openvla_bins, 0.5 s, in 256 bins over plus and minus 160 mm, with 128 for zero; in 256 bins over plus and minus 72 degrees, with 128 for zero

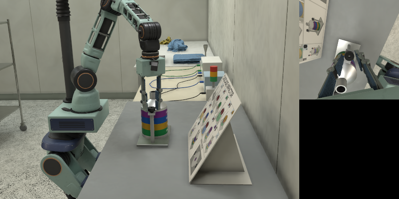R 8 21 1409, 2 96 28, -91 14 -40, 40. Base. Camera 1442, -4 -96 -28

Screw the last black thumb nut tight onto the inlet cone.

128 128 128 125 29 99 74 128 128 128
